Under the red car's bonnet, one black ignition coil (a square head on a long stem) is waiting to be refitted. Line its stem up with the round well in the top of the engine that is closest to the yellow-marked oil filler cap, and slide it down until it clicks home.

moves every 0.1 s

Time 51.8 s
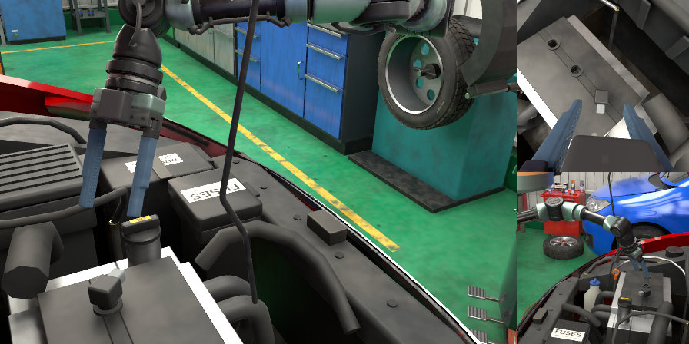C528 R455586388483586452405499531057e540527429

hold
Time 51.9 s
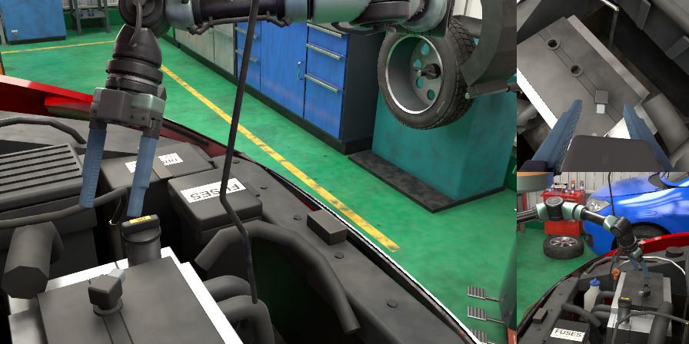C528 R455586388483586452405499531057e540527429

done
